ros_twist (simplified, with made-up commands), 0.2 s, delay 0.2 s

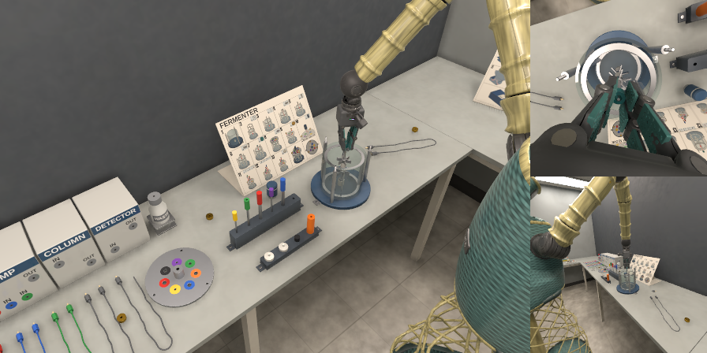R 554 -451 227, 0 0 -100, 90 44 0, 15. Base. Camera 426 694 1112, 26 -68 -68, -94 -33 -3

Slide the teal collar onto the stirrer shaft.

twist: {linear: {x: 0.002, y: 0.002, z: -0.111}, angular: {x: 0.00, y: 0.00, z: 0.00}}
gripper: {position: 0.001}
cmd_vel: {linear: {x: 0.000, y: 0.000}, angular: {z: 0.00}}
